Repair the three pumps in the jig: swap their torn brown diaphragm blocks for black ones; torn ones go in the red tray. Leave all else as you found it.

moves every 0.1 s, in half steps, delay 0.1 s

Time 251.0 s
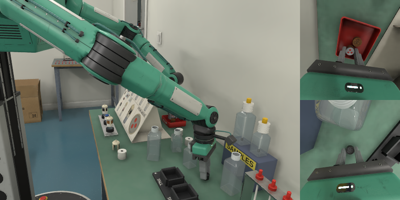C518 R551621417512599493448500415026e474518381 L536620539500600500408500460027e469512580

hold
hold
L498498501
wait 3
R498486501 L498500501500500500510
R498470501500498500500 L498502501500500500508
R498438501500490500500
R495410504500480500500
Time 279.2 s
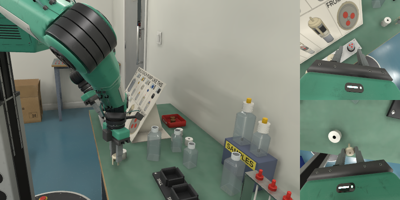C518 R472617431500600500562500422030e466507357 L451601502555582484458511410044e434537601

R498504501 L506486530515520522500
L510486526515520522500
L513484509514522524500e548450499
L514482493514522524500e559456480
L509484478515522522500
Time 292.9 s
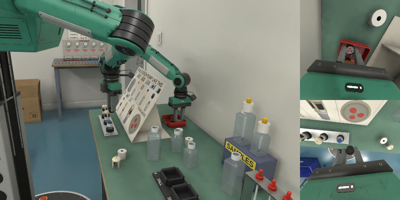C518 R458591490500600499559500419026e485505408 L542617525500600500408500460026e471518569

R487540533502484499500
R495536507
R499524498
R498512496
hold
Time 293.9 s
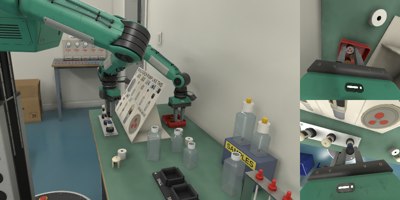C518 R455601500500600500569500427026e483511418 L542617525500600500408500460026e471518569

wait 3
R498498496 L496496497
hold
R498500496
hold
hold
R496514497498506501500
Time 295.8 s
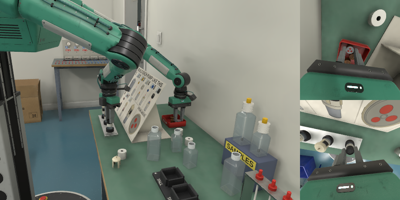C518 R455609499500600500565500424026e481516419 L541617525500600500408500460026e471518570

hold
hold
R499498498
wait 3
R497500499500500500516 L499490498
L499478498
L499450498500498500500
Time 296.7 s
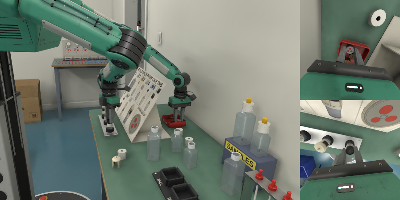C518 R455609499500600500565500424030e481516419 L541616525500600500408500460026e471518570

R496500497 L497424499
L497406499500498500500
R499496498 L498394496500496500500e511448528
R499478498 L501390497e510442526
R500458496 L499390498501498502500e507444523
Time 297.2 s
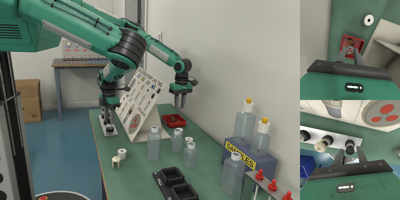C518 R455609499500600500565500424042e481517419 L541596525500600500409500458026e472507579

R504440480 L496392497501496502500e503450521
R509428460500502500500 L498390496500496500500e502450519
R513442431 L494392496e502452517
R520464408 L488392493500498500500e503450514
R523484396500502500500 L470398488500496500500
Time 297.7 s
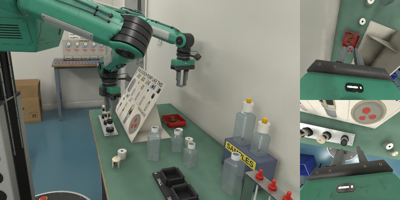C518 R457595491500600500564500424042e485506409 L541566525500600500410500456026e472492586

R523496396 L449410482501496502500
R523504396 L427436478501496502500
R523508396 L408464471
R523512396498502501500 L399492471498498501500e485498523
R524514397 L398514469498496501500e485504520
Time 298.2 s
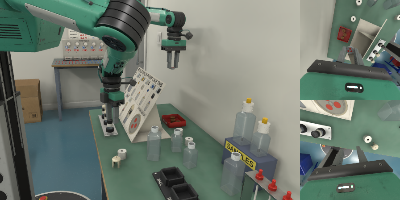C518 R464594462500600500564500423042e481499380 L525546520500600501412500453026e469483594

R524522397500502500500 L398528468
R521528401 L398534469501496502500
R518538418 L398534469
R512546438e468520462 L399534471498498501500
R506546466e472540478 L402534472498496501500
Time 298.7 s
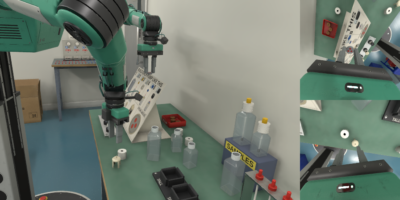C518 R471601435500600500563501422042e471495358 L498553512500600501413501450026e465487598

R502538490e485536496 L402536472
R498526501 L404542471
R497512504 L407548474498498501500
R498504501 L413558476498496501500e503546479
L422568478501496502500
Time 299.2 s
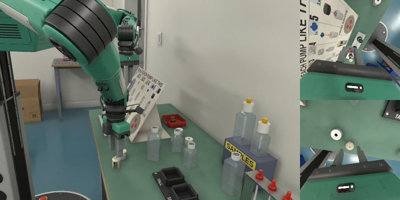C518 R472610431500600500563500422042e467502355 L472565504500600500415500448026e465497596

R498498501500502500500 L436580482501496502500
L448590485
R498498501 L467588492500498500500
L480580496500498500500
L491562500e489528492
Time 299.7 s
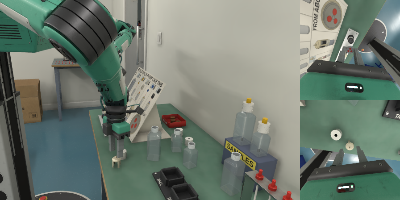C518 R472610431499600500562500422042e467502355 L456588499500600501416500445026e464513589

L498544501e496514495
L498526501
L498512501
hold
hold
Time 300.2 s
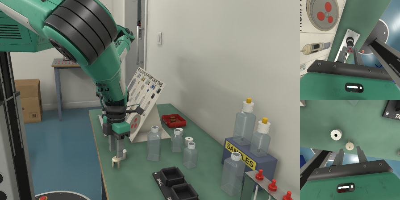C518 R472610431499600500562500422042e467502355 L456599499500600500417500445026e462518588

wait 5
L499500503
R497498504
hold
hold
hold
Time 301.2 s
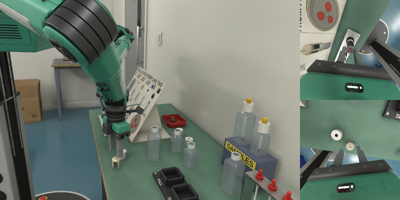C518 R472610432499600500562500422042e467502356 L456599499500600500416500445026e462518588

R497514499 L497510499
R498530501 L497520499
R498538501 L497526499
R498536501 L497526499499502498500
R498522501 L497518499
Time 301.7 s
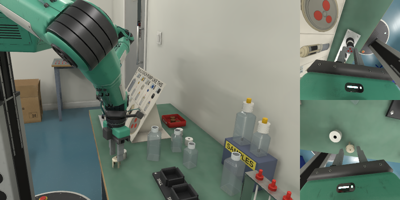C518 R472616432499600500562500422042e467506357 L456603499499600500416500445026e461520587

R498508501499498498460 L498510501
R498502501499498498460 L498508501
R498498501500500500461 L498506501
hold
hold
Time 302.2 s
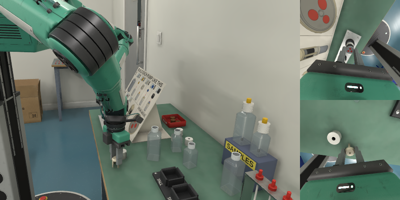C518 R472619432500600500563500422030e467508358 L455607499500600500416500446026e460522587

L498500501
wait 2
R498488501 L498500501500500500516
R499476503
R496456511
R493438521
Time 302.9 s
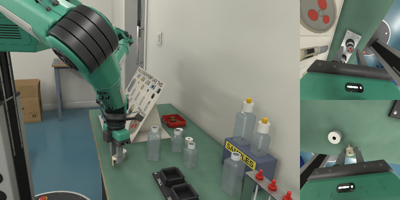C518 R472617432500600500562500422030e467506358 L455607499500600500416500446042e460522587

R488432544
R484434563 L498496501
R480442578 L498486501
R478452587 L498472505
R477462589 L488458526
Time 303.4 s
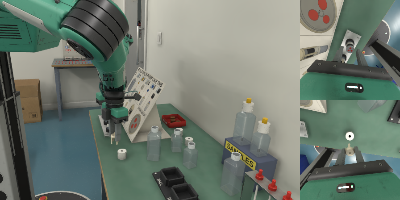C518 R469600445500600500562500422030e473502364 L455606499500600500416500446042e460522587

R475468590e537506580 L476450552e486460554
R474472593 L467458574
R475474595 L461470588
R475476595 L458480592
R474478593 L458484592
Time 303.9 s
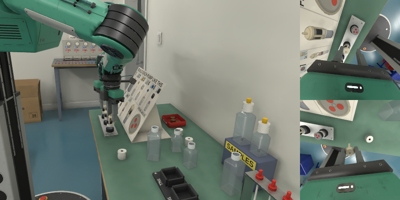C518 R462591470500600499563500422030e482504386 L449595514500600500416500446042e453513603

R476482592502500499500 L461486590e427452578
R477490589 L461488585
R479508577 L470492566
R484524559 L479496544
R490534529 L489496519
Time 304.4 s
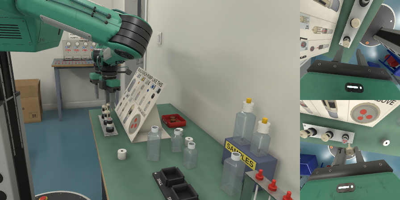C518 R456589495500600499562500422030e484508411 L439592538500600499416500446042e432501623

R496536506 L496496502
R498526496
R500512496
hold
R497500499 L497500499
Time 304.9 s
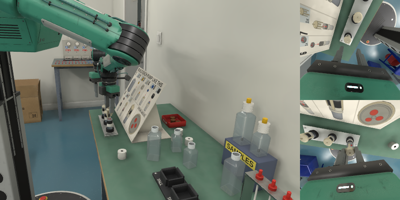C518 R455597499500600500562500422030e482513415 L438592541500600500416500446042e429500625

hold
hold
hold
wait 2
R498498496 L498498496
hold
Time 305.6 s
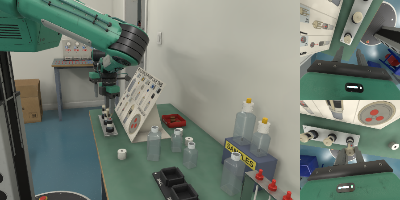C518 R455597499500600500562500422030e482513415 L438592541500600500416500446042e429500625

hold
hold
R496510497
R496518495497500499500
R497516495
R499510498
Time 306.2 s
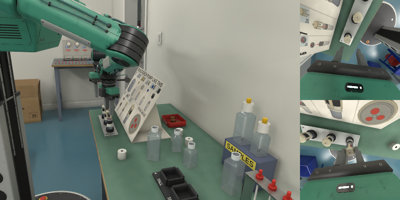C518 R454599499500600499562499422030e482514416 L438592540500600500416500446042e429500625

R499510498
R497510499
R497506499
hold
hold
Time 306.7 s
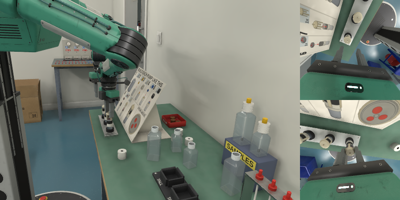C518 R455602499500600499562499422030e481516416 L438592541500600500416500446042e429500625

R498508496
R498518496
R499524498
R497524499
R497522499
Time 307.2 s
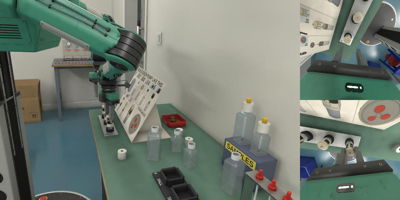C518 R455606499500600499562499422030e480518417 L438592540500600500416500446042e429500625

R498518496
R497522495
R497528495
R497526495
R497522495
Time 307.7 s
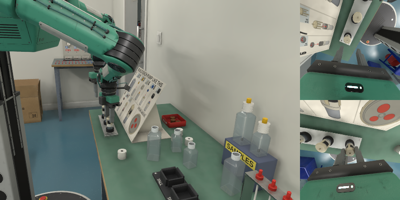C518 R455609499500600499562499422031e480519417 L438592540500600500416500446042e429500625

hold
hold
R497512495 L494488514500500500528
R497504495 L489478532
R497502495498506501500 L481464552
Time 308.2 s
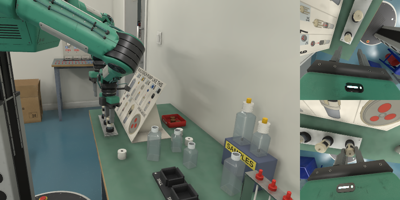C518 R455609499500600499563500422030e479520417 L437591543500600500416500446061e428499626

R497502495500512500500 L476456565
R496502495499512498500 L476462556
R496502495498512501500 L483474537
R498502496498512501500 L493488517
R497502495498514501500 L500496504502500499500
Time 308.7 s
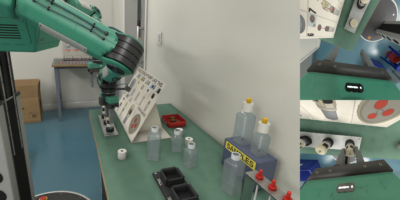C518 R455609499500600499555499416030e479520416 L432582557500600499416499446070e406487636

R497500495500514500500 L500498500
R497500495500512500500
R497500495498512501500
R497500495498514501500
R497500495498514501500
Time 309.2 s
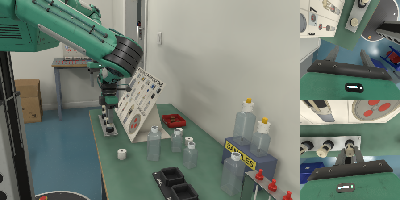C518 R455609499499600500544500410030e478522415 L432582557500600500416500446070e405486636

R497500495498512501500
R497500495498512501500
R497498495498510501500
R497498495497510499500
R496498495497508499514
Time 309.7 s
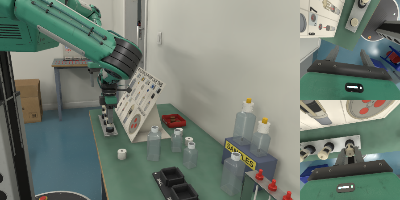C518 R455609499499600500535500406030e478523414 L432582557500600500416500446070e405486636

hold
R498498496500502500500
hold
hold
R497488499
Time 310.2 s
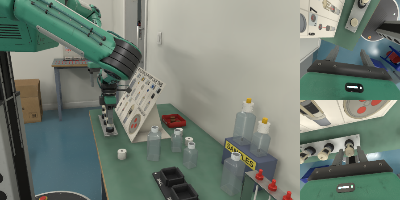C518 R455609499499600499532500405044e477524414 L432582557500600500416500446070e405486636

R497476499
R499464498
R499454494
R500440473
R502428450500500500526e516462446
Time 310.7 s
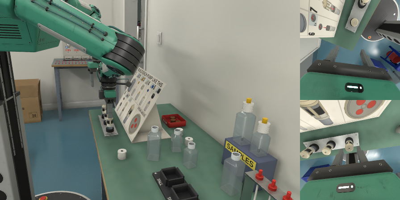C518 R454600498499600499532500405044e479520413 L432582557500600500416500446070e405486636

R504428429e512458428
R504434420e508456420
R503450432
R501466451498500501500
R501484475
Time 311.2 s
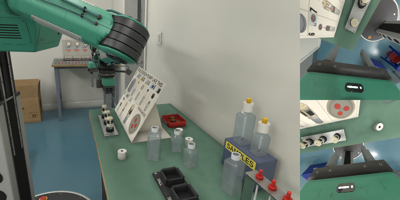C518 R456583480499600500532500405070e482509395 L432582557500600500416500446070e405486636

hold
hold
R496498497
R496498497
hold
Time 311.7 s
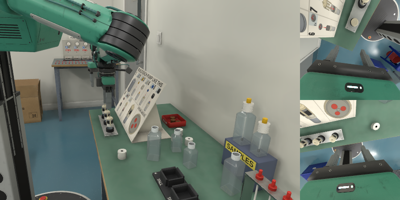C518 R456582478499600499532499405070e482507392 L432582557500600500416500446070e405486636

hold
hold
hold
hold
hold
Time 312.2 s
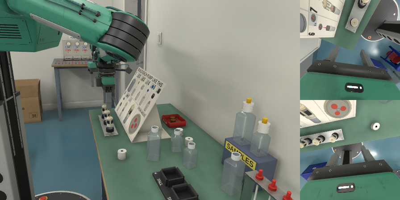C518 R456582478499600499532499405070e482507392 L432582557500600500416500446070e405486636

hold
hold
hold
hold
hold
